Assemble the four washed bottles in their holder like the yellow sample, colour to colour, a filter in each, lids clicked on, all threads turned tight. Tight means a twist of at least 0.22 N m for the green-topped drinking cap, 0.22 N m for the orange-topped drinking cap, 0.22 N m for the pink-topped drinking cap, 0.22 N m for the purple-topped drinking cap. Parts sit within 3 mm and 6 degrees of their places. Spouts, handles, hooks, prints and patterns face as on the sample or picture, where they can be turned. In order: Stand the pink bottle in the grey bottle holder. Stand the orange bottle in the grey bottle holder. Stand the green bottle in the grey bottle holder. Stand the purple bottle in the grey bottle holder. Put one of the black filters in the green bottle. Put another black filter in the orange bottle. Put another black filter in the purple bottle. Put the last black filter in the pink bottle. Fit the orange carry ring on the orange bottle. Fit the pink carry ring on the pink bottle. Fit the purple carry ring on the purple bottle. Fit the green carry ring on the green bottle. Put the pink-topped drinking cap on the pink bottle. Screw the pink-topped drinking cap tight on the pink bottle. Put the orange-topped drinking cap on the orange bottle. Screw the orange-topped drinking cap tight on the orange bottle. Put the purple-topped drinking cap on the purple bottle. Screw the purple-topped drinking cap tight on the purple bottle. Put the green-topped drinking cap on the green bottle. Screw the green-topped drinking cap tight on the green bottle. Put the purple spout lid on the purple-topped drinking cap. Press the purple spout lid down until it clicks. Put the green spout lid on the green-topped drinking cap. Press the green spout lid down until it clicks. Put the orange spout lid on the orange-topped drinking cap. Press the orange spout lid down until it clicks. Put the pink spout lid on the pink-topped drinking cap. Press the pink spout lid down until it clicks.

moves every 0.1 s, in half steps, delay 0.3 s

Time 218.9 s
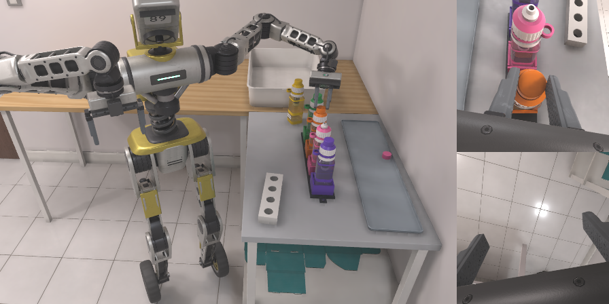C535 R427636459500600500591500541110e357595469 L580671558484573434403500524032e531620635

hold
L499496498510500498500
L499492498526500494500
L499492498541500489500
L500494500551500487500
L502496504556500487500
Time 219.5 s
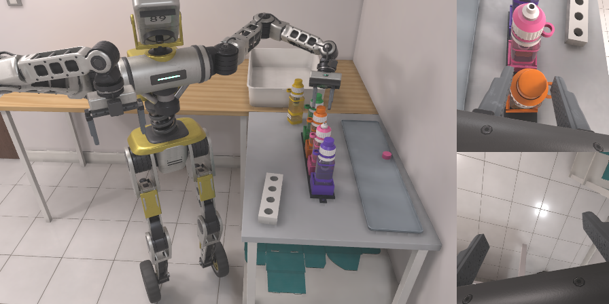C535 R427636459500600500591500541110e357595469 L580671558485577438403500524045e532616634

L503498505558500486500e538462458
L503500505551500487500
L503500505543500488500
L500500504529500491469
L499500503512500497500
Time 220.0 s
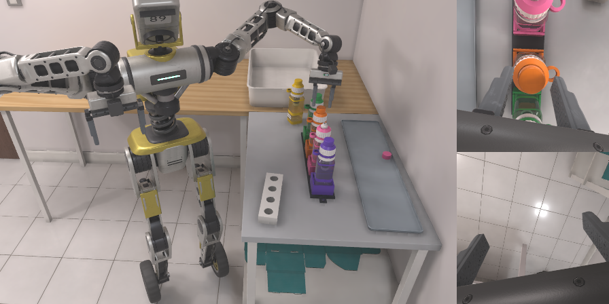C535 R427636459500600500591500541110e357595469 L580670559495598482403500524045e540604624

hold
L500500500500500500500
L500502500
L500508500
L500512500
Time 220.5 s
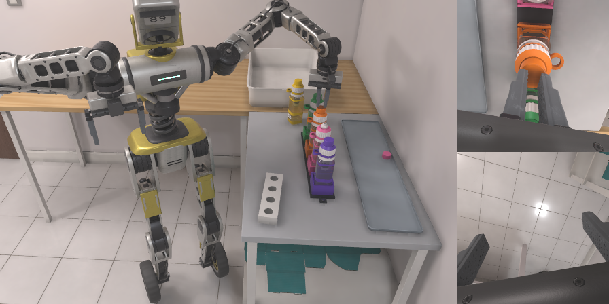C535 R427636459500600500591500541110e357595469 L580670560500600500403500524014e543603621

L500514500
L500518500
L500526500
L500532500
L500536500
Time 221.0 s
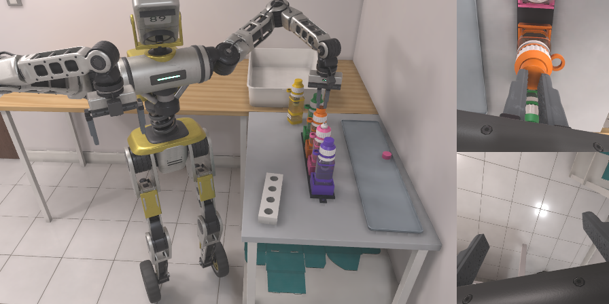C535 R426636459500600500591500541110e357595469 L581671560501600500403501524014e544603620

L500536500
hold
hold
L500518500
L500500500
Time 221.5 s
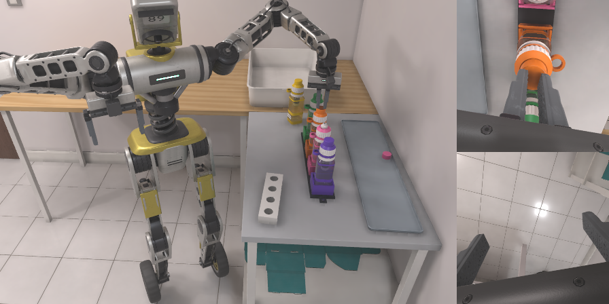C535 R426636459500600500591500541110e357595469 L580671560502600499403502524014e544603620

L500494500
L500490500500500500531
hold
hold
hold
L500502500
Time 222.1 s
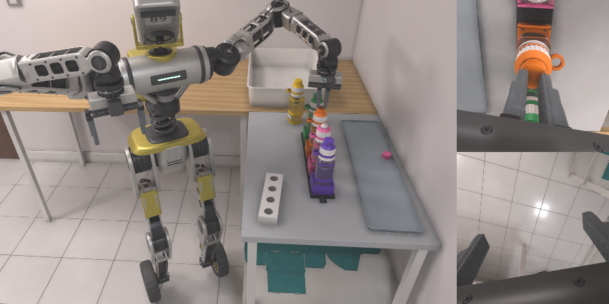C535 R427636459500600500591500541110e357595469 L580670559500600500403500524032e543603620

L500512500
L500522500
L500518500
hold
hold
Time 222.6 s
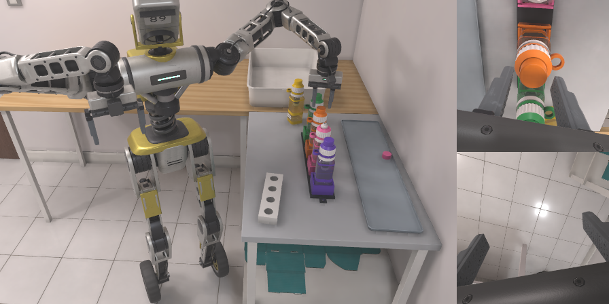C535 R427636459500600500591500541110e357595469 L581671560500600500403500524045e544603620

L500500500500500500483
hold
hold
hold
hold
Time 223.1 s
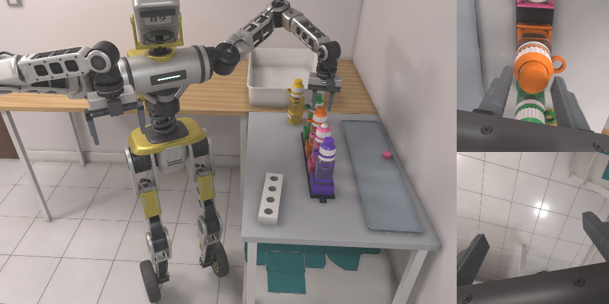C535 R427636459500600500591500541110e357595469 L581673560500600500403500524032e544603620

L500494500500500500494
L500488500
L500490500
hold
L500498500
hold
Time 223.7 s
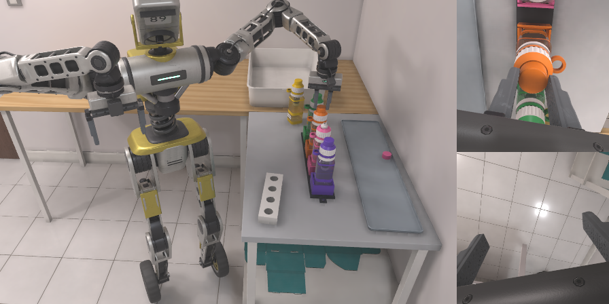C535 R427636459500600500591500541110e357595469 L581671560500600500403500524032e544603620

hold
L500504500
L500508500
L500508500
L500504500
hold
L499502498500500500515
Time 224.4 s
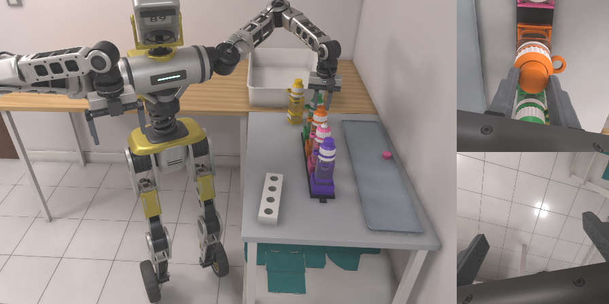C535 R427636459500600500591500541110e357595469 L581673560500600500403500524032e544603620

hold
L500500500
hold
hold
hold
hold
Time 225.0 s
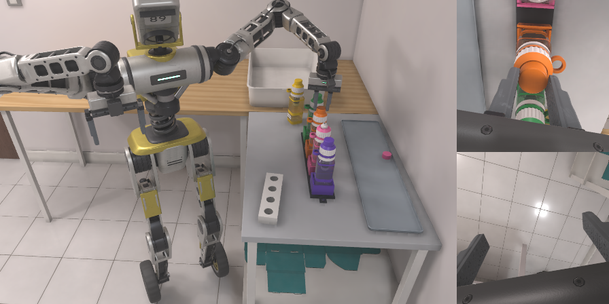C535 R427636459500600500591500541110e357595469 L581673560500600500403500524047e544603620

hold
L500474500
L504452500498496501500
L529462495492480502500
L560486492486460502500
L585512488480444500500
L599532484479436499500e529532482
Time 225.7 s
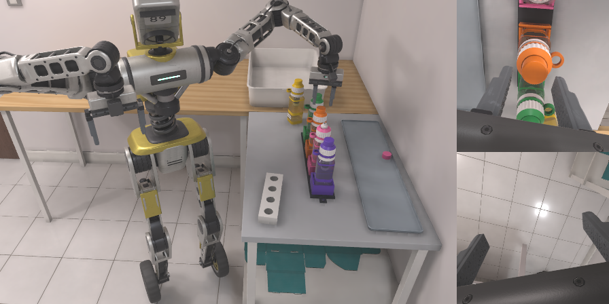C535 R427636459500600500591500541110e357595469 L583666559500600497402500518047e544603620

L601544485478434495500
L602552487479434492500
L601556490480436490500
L599562489481438487500
L595568491484440485500
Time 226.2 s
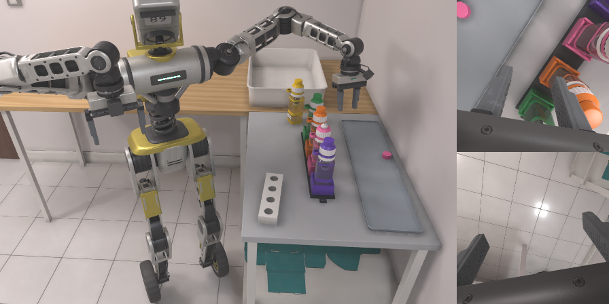C535 R427636459500600500591500541110e357595469 L609674556508598480408500461047e551610615

L591572492486442484500
L586576495488446484500
L582578495490450483500
L575582495492452484500
L567582497495458485500
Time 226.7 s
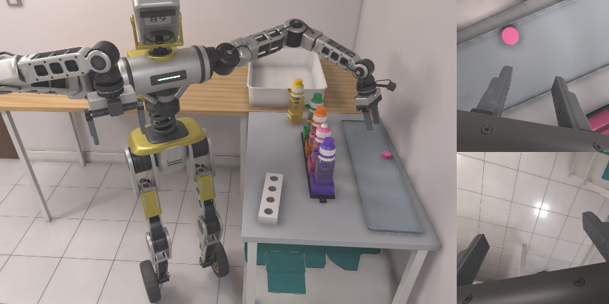C535 R427636459500600500591500541110e357595469 L634693554532592477442499418047e559620605

L552570498497468488500
L535554499498478492500
L518530500499488494500
hold
L500500500
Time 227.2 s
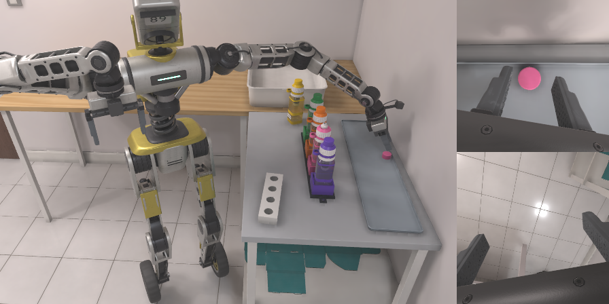C535 R427636459500600500591500541110e357595469 L650712553548586486474500404047e564637592

hold
hold
hold
L498514496
L496528495
L496532497
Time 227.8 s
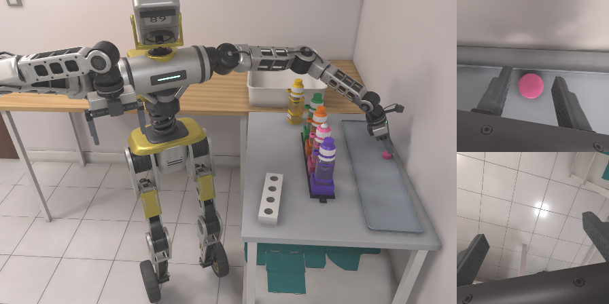C535 R427636459500600500591500541110e357595469 L651713553550586487475500403047e565638591

L498524501
L500514500
L500504500
hold
L500498500500500500478
